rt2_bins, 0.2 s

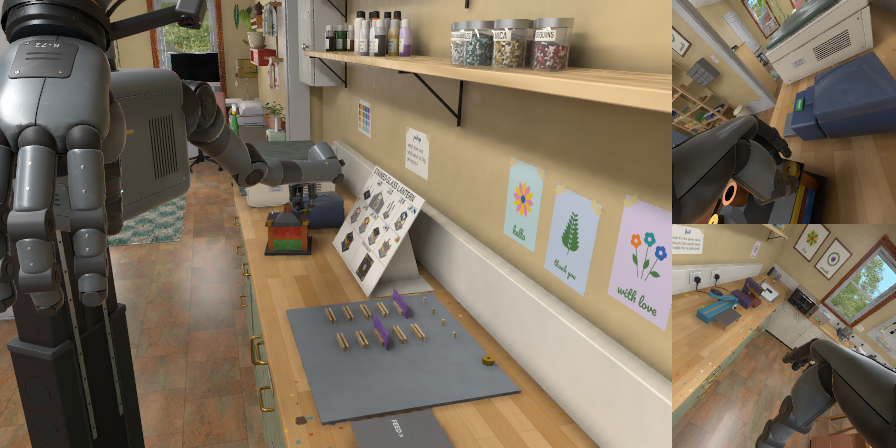R 478 -500 530, -1 0 -100, 50 -87 -1, 96, tips 17 -13 122, 29 106 123, 6 107 125, -18 107 121. L 68 847 123, 0 1 -100, 91 -42 0, 26, tips 17 -26 123, 25 -68 125, 6 -68 125, -13 -40 66. Base. Camera 740 -762 660, -31 89 -32, 94 33 0

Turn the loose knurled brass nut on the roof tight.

0 128 128 128 128 128 128 0 128 128 128 128 128 128 128 128 128 128 128 128 128 128 127 128 128 128 186 128 128 128 128 128 128 128 128 128 128 128 128 128 128 128
